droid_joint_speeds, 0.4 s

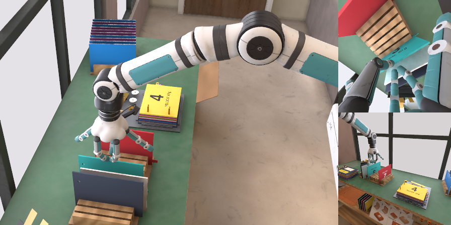R joints -1 66 58 0 56 -92, 759 11 175, 0 0 -100, -4 100 0, 12, tips 0 -14 146, 113 -36 129, 8 11 147, -8 12 147, -110 -36 132. Torso joints 841. Base. Camera 462 920 1076, 11 -78 -61, -98 -19 6

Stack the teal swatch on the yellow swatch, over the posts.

[0.00, 0.09, -0.04, 0.01, -0.04, -0.01, 0.92, 0.000, 0.000, 0.000, 0.000, 0.000, 0.000, 0.000, 0.000, 0.000, 0.000, 0.000, 0.000, 0.000, 0.000, 0.000, 0.000, 0.000, 0.000, 0.000]
